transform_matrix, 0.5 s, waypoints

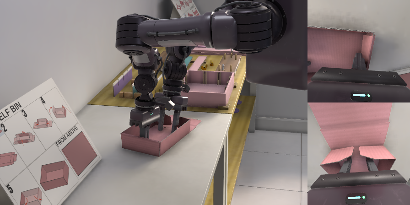R 481 -68 16, 0 31 -95, -100 0 0, 44. L 480 85 22, 0 13 -99, -1 99 13, 0. Base. Camera -361 1352 750, 50 -79 -36, -85 -52 -4
right matrix: 0.000 -1.000 0.004 0.481 -0.952 0.001 0.306 -0.068 -0.306 -0.004 -0.952 0.016; gripper: 0.044
left matrix: -1.000 -0.007 0.002 0.480 -0.007 0.991 0.131 0.085 -0.003 0.131 -0.991 0.022; gripper: 0.000
base: 0.000 0.000 0.000

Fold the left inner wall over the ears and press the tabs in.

right matrix: 0.000 -1.000 0.002 0.479 -0.955 0.001 0.296 -0.072 -0.296 -0.002 -0.955 0.008
left matrix: -1.000 -0.013 0.003 0.481 -0.013 0.995 0.100 0.091 -0.004 0.100 -0.995 0.038; gripper: 0.001
base: 0.000 0.000 -0.001
